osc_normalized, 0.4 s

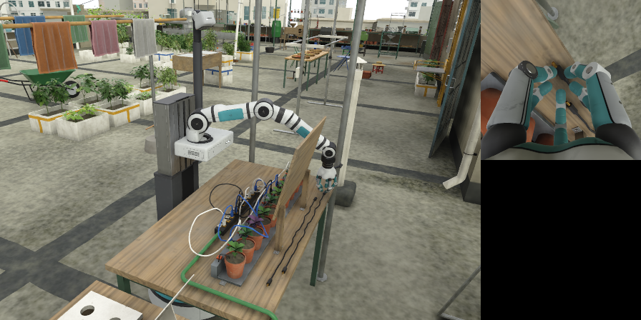R 732 242 43, 0 16 -99, -1 -99 -16, 30, tips 0 -24 147, 22 -7 146, 13 18 146, -14 19 147, -22 -7 146. Base. Camera 1019 -1580 983, -37 84 -40, 91 42 3

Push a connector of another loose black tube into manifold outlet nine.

[0.000, 0.024, -0.124, 0.000, 0.000, 0.000, 0.61, 0.000, 0.000, 0.000, 0.000, 0.000, 0.000, 0.000, 0.000, 0.000, 0.000, 0.000, 0.000, 0.000, 0.000, 0.000, 0.000, 0.000, 0.000]
